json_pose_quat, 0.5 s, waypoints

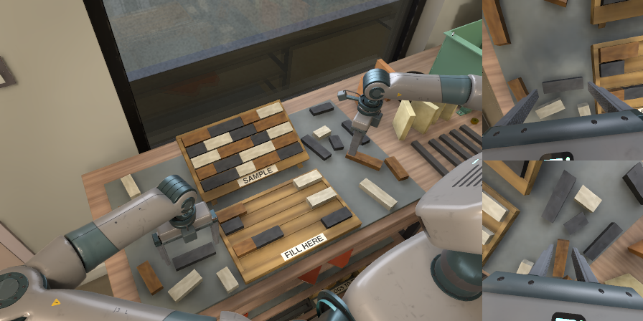R 564 -345 64, 0 0 -100, 53 -85 0, 48. L 470 285 67, 0 0 -100, -3 -100 0, 128. Base. Camera 13 346 957, 58 -28 -77, -45 -89 -2
{"right": {"position": [0.564, -0.345, 0.064], "rotation": [0.000, 0.962, 0.274, 0.002], "gripper": 0.048}, "left": {"position": [0.470, 0.285, 0.067], "rotation": [0.001, 1.000, -0.013, 0.000], "gripper": 0.128}, "base": [0.000, 0.000, 0.000]}

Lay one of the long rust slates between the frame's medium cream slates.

{"right": {"position": [0.569, -0.342, 0.036], "rotation": [0.000, 0.962, 0.273, 0.000]}, "left": {"position": [0.469, 0.285, 0.067]}}
